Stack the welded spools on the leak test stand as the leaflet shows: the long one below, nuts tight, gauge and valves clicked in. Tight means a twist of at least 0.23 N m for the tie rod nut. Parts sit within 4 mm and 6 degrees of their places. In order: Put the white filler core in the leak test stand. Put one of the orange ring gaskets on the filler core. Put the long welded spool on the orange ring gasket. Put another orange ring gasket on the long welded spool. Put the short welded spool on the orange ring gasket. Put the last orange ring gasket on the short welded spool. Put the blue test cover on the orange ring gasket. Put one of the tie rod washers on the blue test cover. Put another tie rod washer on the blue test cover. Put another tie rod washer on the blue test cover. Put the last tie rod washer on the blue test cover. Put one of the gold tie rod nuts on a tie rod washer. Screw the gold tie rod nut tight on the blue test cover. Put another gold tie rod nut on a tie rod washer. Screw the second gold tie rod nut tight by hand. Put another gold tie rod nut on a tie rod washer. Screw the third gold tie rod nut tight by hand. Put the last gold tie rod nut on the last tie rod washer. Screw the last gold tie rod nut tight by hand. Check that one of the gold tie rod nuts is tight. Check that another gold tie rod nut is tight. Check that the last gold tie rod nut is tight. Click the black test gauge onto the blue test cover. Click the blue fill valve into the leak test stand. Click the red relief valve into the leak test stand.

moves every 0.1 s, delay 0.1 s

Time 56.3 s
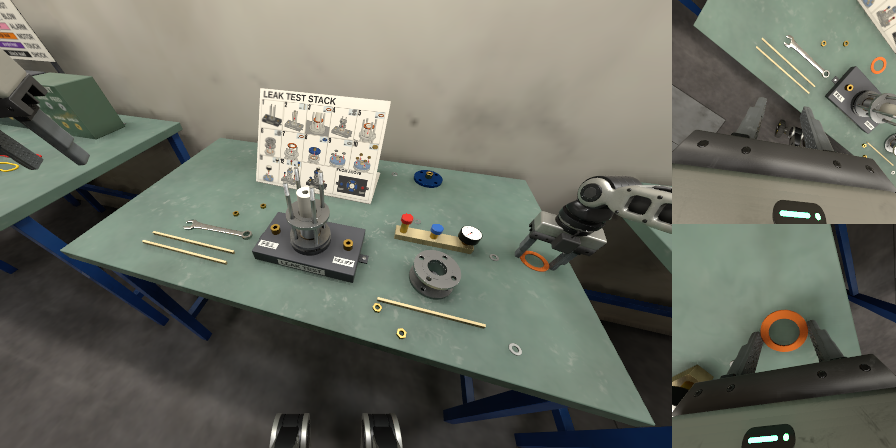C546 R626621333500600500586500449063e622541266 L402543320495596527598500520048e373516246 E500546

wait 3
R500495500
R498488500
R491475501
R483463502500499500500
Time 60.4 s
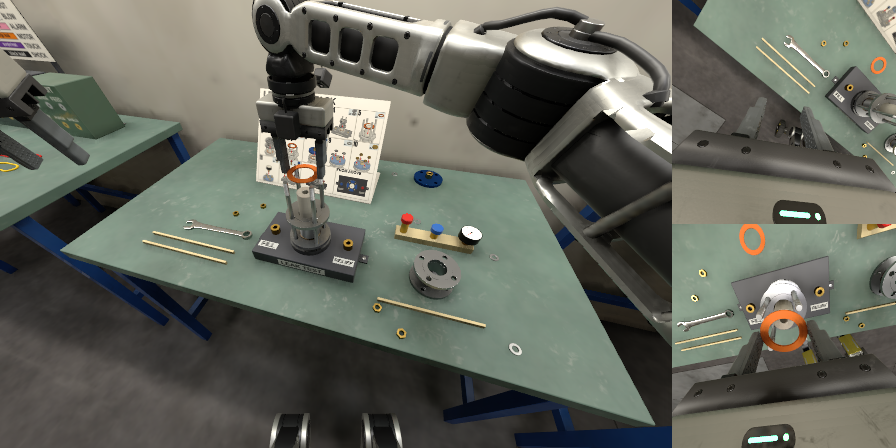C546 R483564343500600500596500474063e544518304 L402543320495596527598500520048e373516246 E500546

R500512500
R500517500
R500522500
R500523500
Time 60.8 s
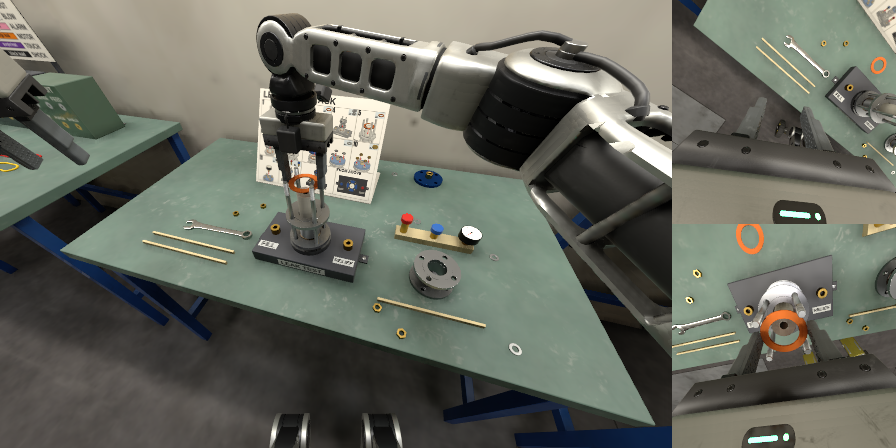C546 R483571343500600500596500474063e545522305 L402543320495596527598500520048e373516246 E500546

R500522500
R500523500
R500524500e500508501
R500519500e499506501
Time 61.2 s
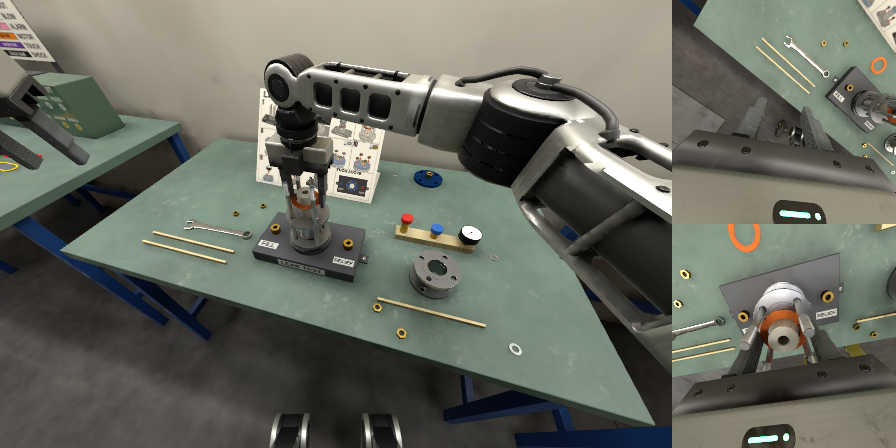C546 R484581343500600500596500474063e545527306 L402543320495596527598500520048e373516246 E500546

R500512500
R500506500
hold
hold
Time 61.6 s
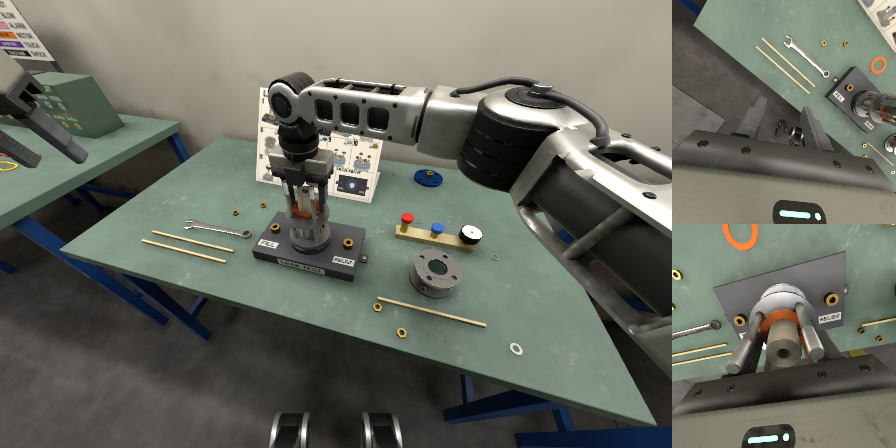C546 R484584343500600500596500474063e546528306 L402543320495596527598500520048e374516246 E500546

R500499500500500500512
hold
hold
R500500500
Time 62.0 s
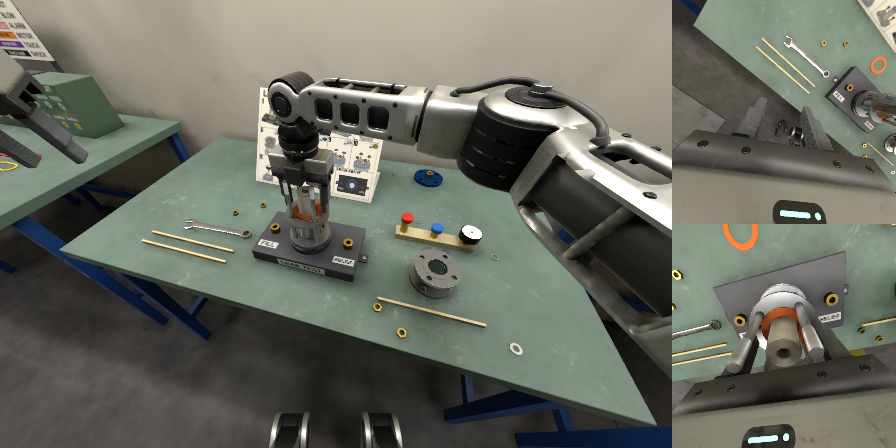C546 R484584343500600500596500474075e546528306 L402543320495596527598500520048e374516246 E500546

hold
hold
R500493500
R500484500
R500471500
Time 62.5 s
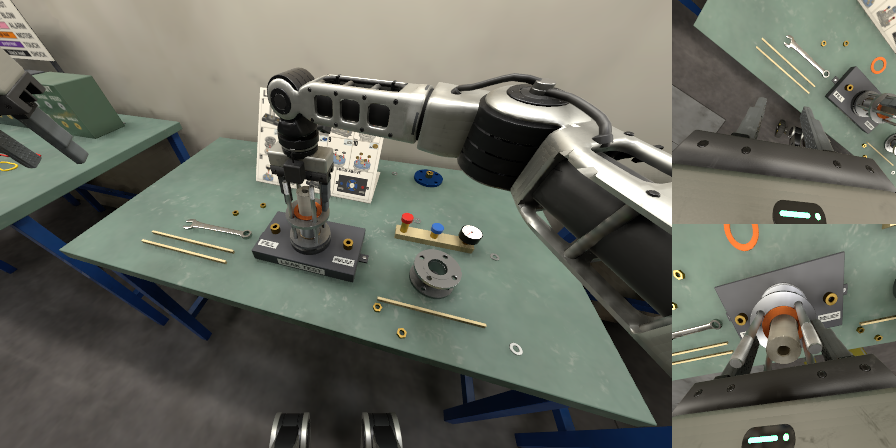C546 R483582343500600500596500474075e546527306 L402543320495596527598500520048e374516246 E500546

R500461500
R502455498
R507455497501501499500e504473496
R520456494502504499500
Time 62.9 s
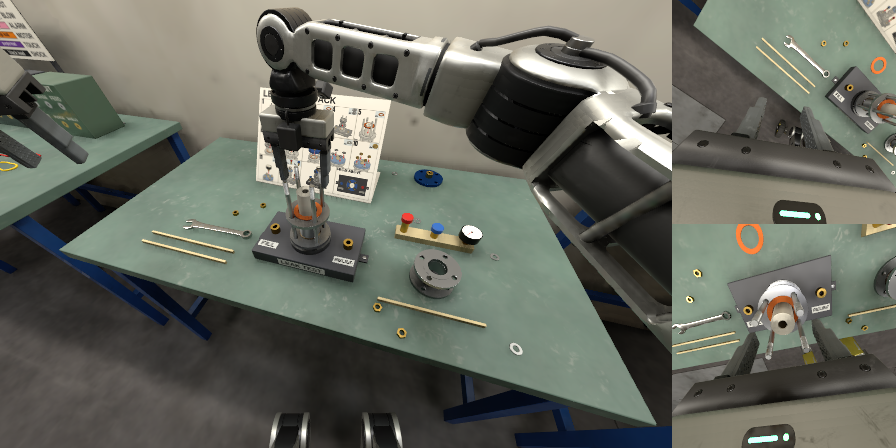C546 R485562342500600501596500473075e546517304 L402543320495596527598500520048e374516246 E500546

R534459489504506499535
R547473485505508498500
R554491482506509497500
R555512482506510497500e560501490
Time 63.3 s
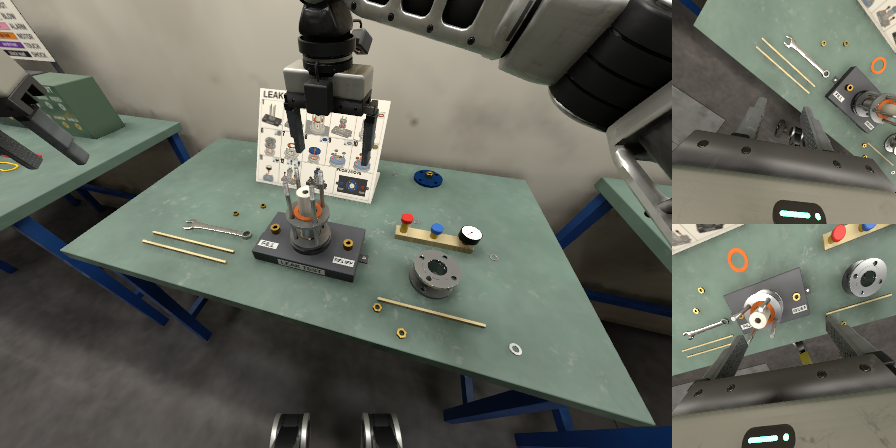C546 R501551337503600507593500464110e560510303 L402543320495596527598500520048e373516246 E500546

R554528483505510497500
R550540484505510496500
R546547484505511496500
R544550485505510496500
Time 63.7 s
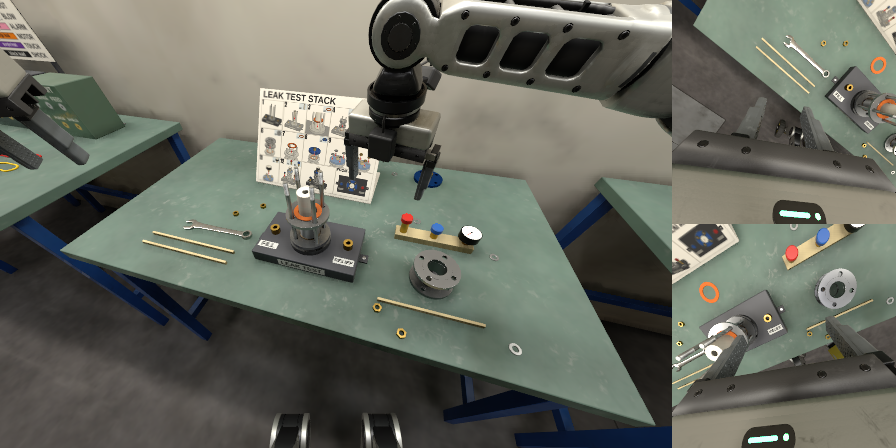C546 R524564330509598516587500450110e584514299 L402543320495596527598500520048e373516246 E500546

R543550486505510496500
R542550486505510496500e530519483
R541549486505510496500
R539545487504509496500
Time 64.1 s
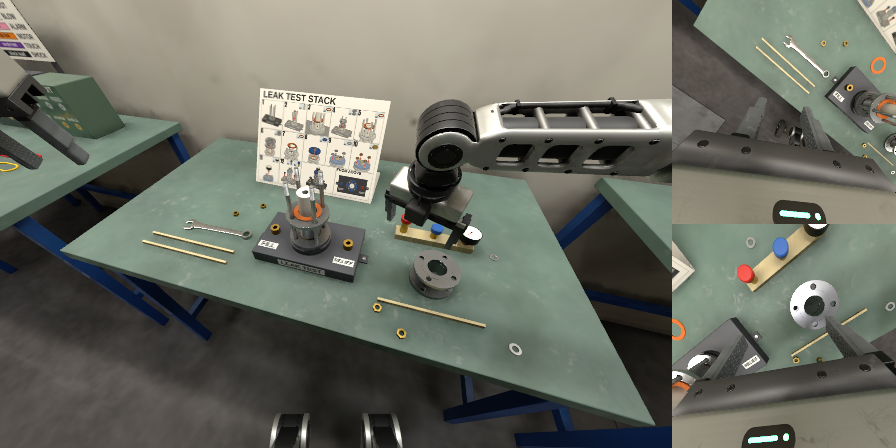C546 R545589323519596523576500435110e603526290 L402543320495596527598500520048e373516246 E500546

R535540488503507496500
R524527492502504497500
R513515495
R505506498
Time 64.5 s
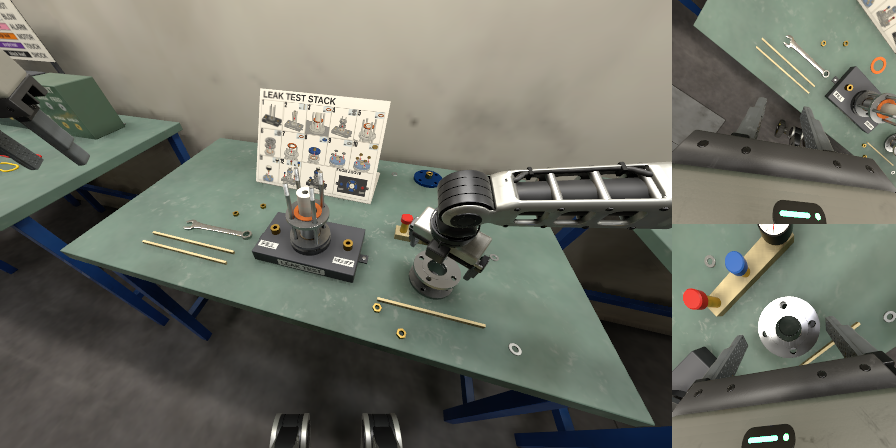C546 R555601320524594525572500430110e609532285 L402543320495596527598500520048e373516246 E500546

hold
hold
hold
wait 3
R501506501501500500500
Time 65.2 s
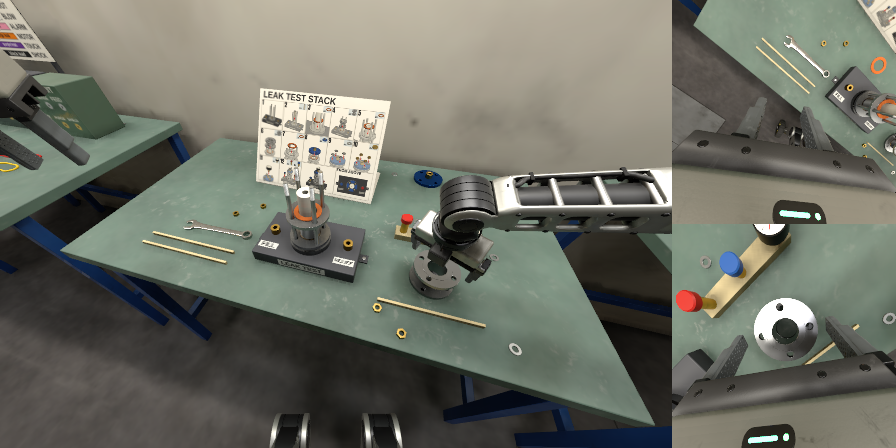C546 R556602319524594524572500430110e609532284 L402543320495596527598500520048e373516246 E500546

R501513501
R500519500
R500520501
R500515500
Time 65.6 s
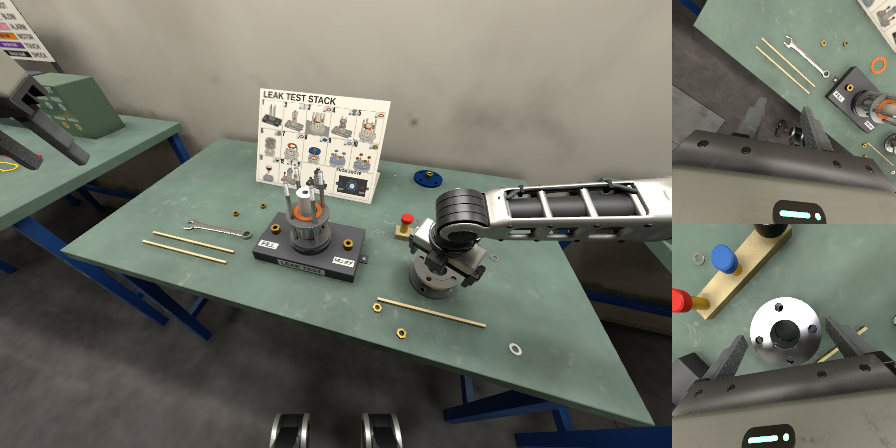C546 R556608320524594525572500430110e609535284 L402543320495596527598500520048e373516246 E500546

R500508500
hold
hold
R500500500500500500460
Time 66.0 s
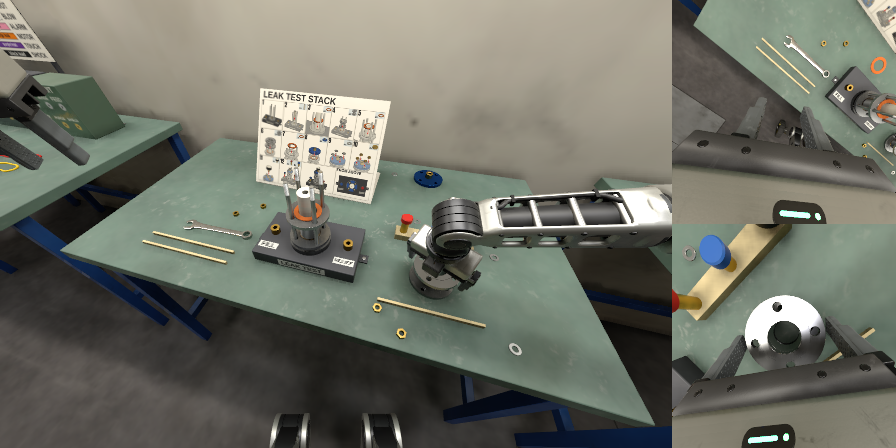C546 R556611320524594525572500430110e608537285 L402543320495596527598500520048e373516246 E500546

R500500500500500500460
R500500500500500501460
R500500500500500501490
R500500500500500500490
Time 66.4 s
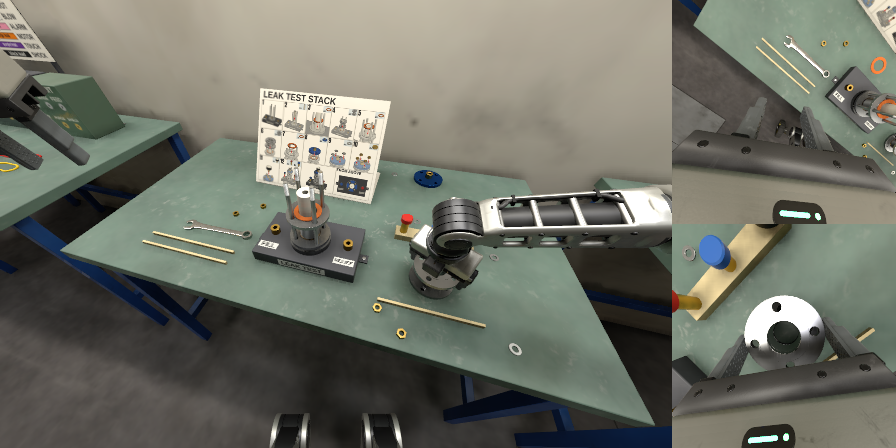C546 R557611320524594525572500430100e609537285 L402543320495596527598500520048e373516246 E500546

R500500500500500500490
hold
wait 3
R499495500
R498489501500499500500
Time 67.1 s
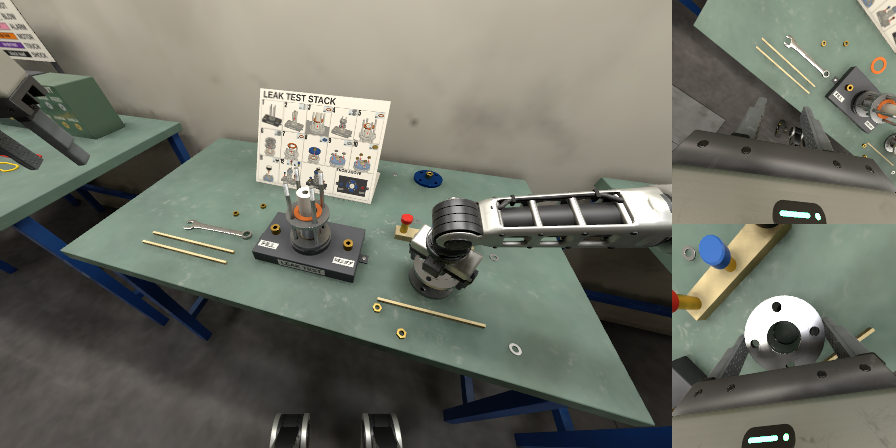C546 R557611320524594525572500430100e608537285 L402543320495596527598500520048e373516246 E500546

R492477504501497500500
R484466506501494500500e495482507
R476457508501489500500e489478510
R471454510500485500500e487479511
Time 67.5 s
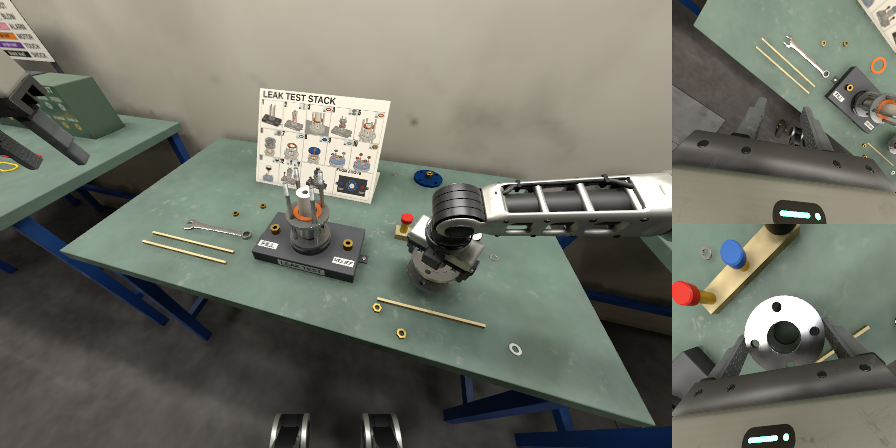C546 R553603321522594526575500434100e607533286 L402543320495596527598500520048e373516245 E500546

R469454510500482500500e485478511
R469454511501481500500e485477510
R470454511501481500500e486477508
R470454510501481500500e485478507
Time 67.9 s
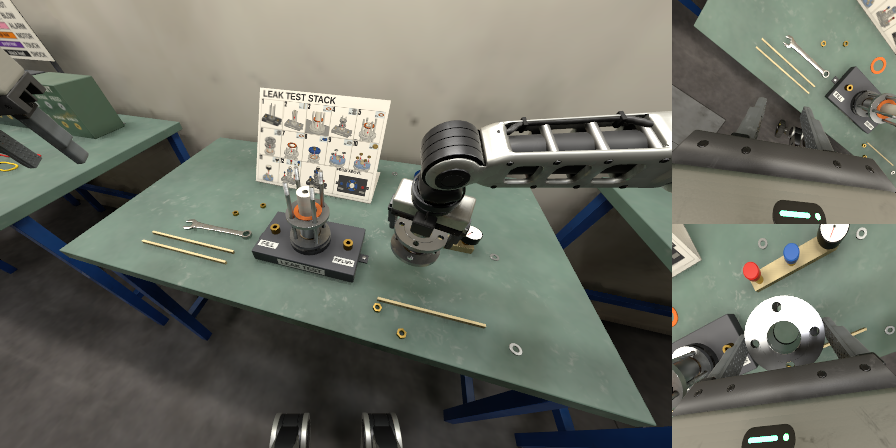C546 R540584325515594530590500456100e601523291 L402543320495596527598500520048e373516245 E500546

R470454510501481500500e483480507
R469454510501482500500e482480507
R468454510501482501500e481480506
R467456510500481501500e479481506
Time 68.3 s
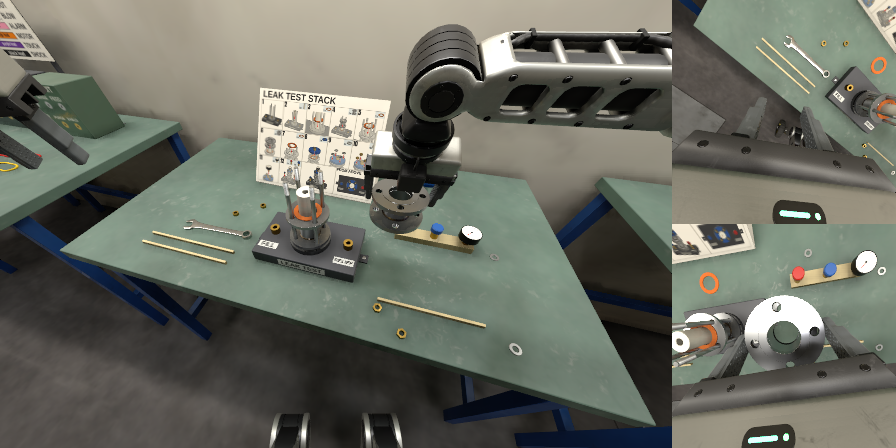C546 R527565330506594534599500483100e593514294 L402543320495596527598500520048e373516245 E500546

R466458511500481500500e475483507
R463461512501481500500e472484507
R459467513501481500500e468487508
R456475513501481500500e464492509
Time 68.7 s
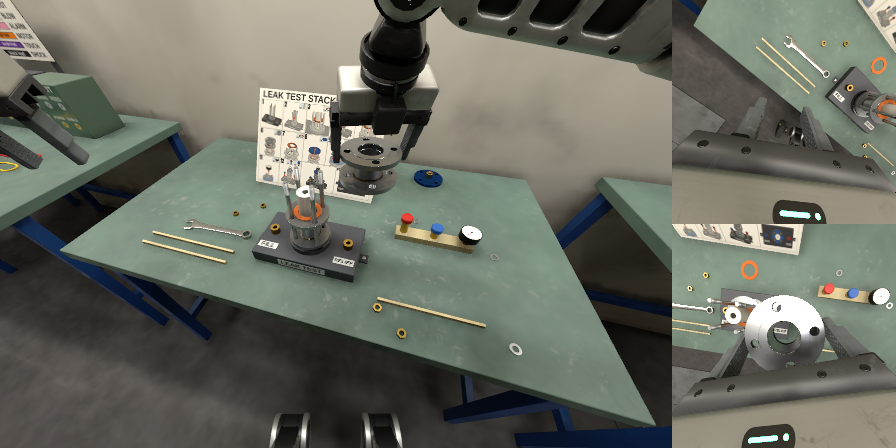C546 R509545335494594533599500517100e578506298 L402543320495596527598500520048e373516245 E500546

R455490514501482500500e464499509
R456505514501483501500e466506509
R462517512501486501500e472511508
R472522508501490500500e479513507
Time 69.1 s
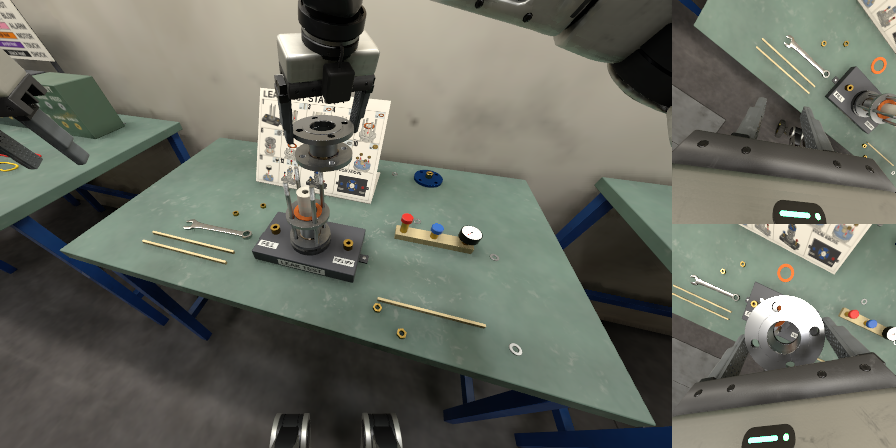C546 R489544342485594531590501543100e563508302 L402543320495596527598500520048e374516245 E500546

R485518504500494500500e489510504
R495510502e497506502
R500503500e500502501
R500499499e500500500
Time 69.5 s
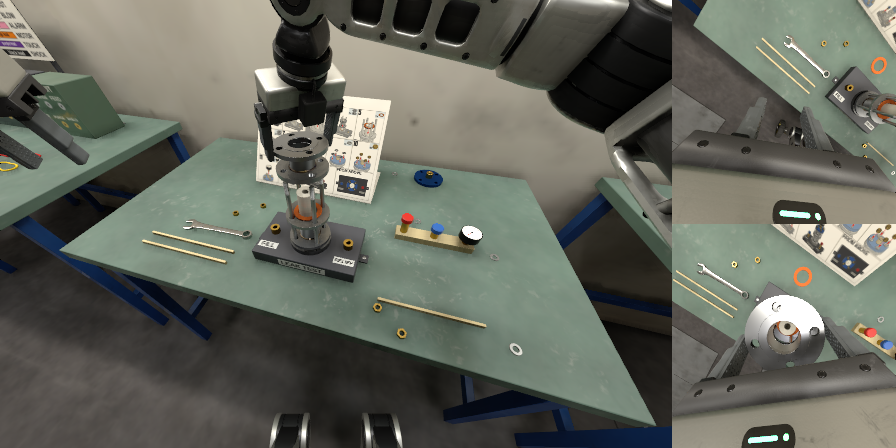C546 R483552344483594529587500550100e560511303 L402543320495596527598500520048e373516245 E500546

Re501499499
hold
R501497499501500500500
R501497499
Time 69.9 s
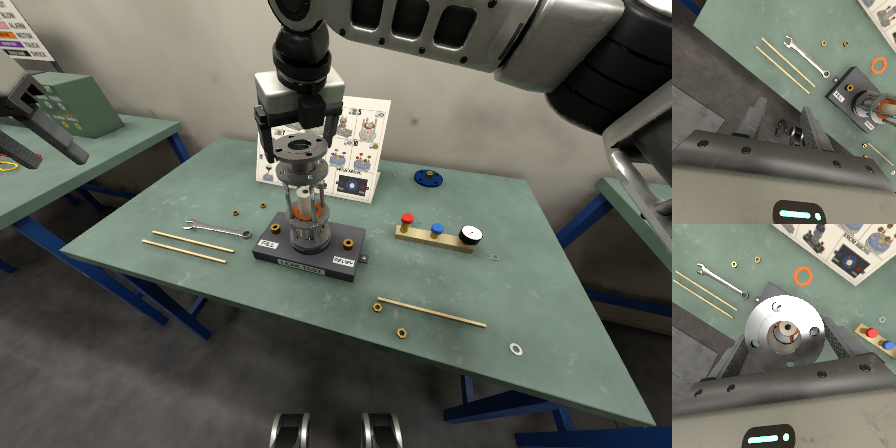C546 R483552343483594529587500550100e560511303 L402543320495596527598500520048e374516245 E500546

hold
hold
R500498500
R500500500
R500502500
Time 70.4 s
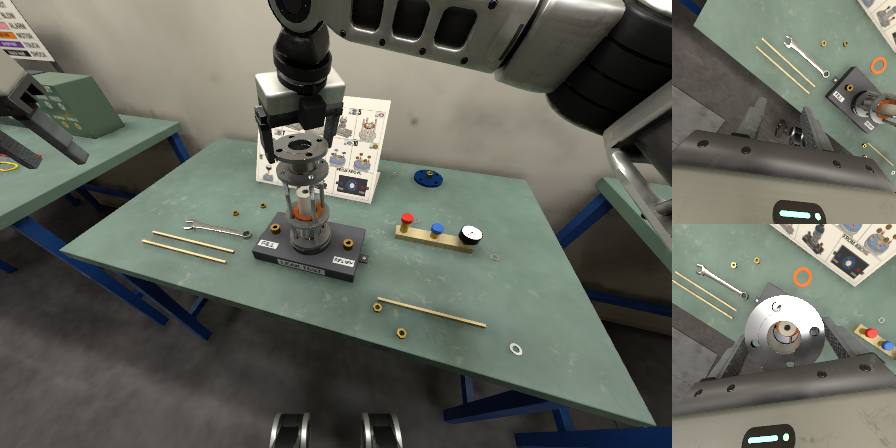C546 R483552344483594530587500550100e560511303 L402543320495596527598500520048e374516245 E500546

R500502500500501500500
R500502500
R500502499
R500502499
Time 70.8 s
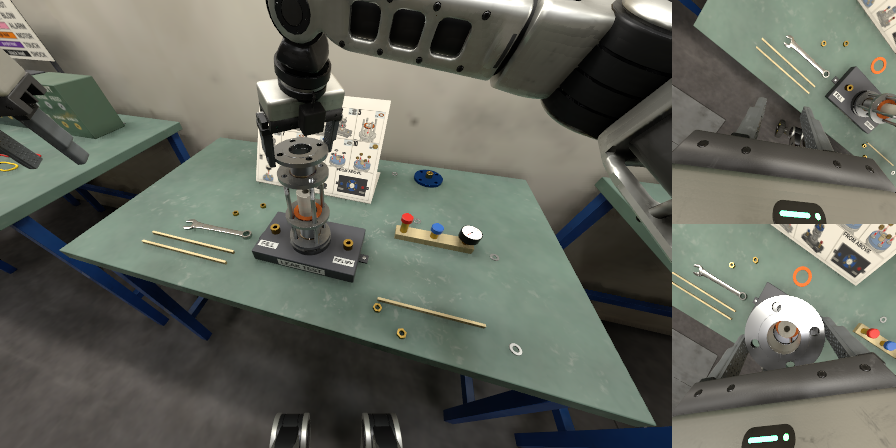C546 R483554344483594530587500549100e560512304 L402543320495596527598500520048e374516245 E500546

R500502499
R500501499
hold
hold
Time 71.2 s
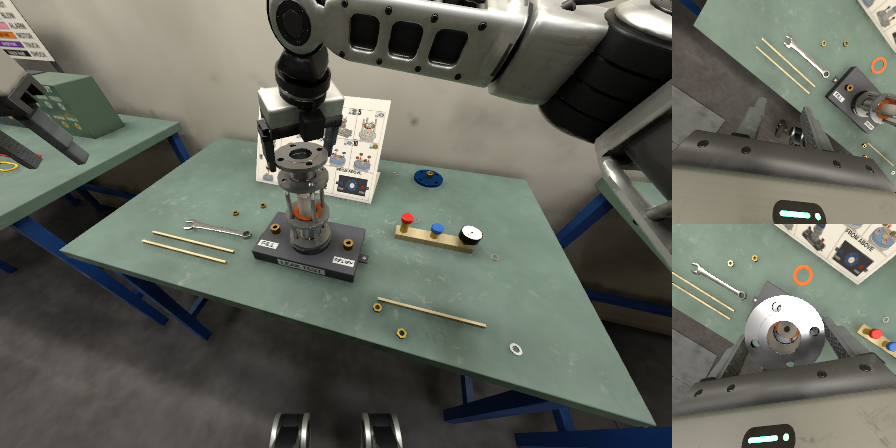C546 R483556344483594530587500549100e560513304 L402543320495596527598500520048e374516245 E500546

hold
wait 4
R501507499
R501518499
R500526499 L500500500
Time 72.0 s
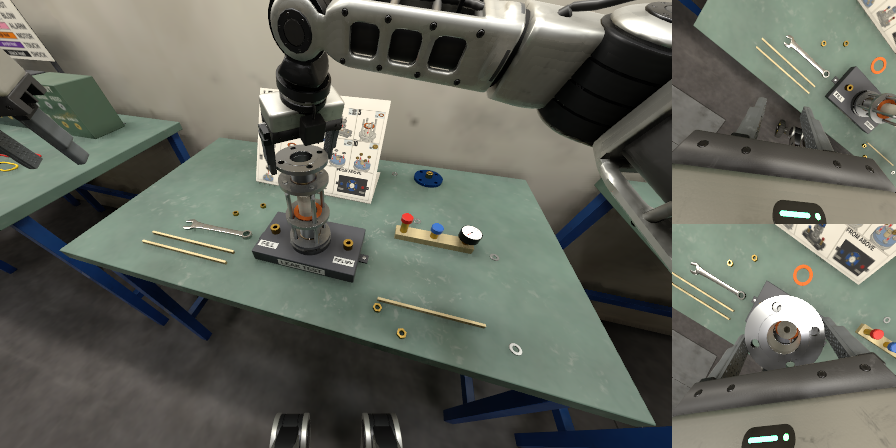C546 R483561344483594530587500549100e560516305 L402543320495596527598500520048e374516245 E500546

R500527499e503511502
R501527499e502512502
R501525499e501513502
R500518499e501508501
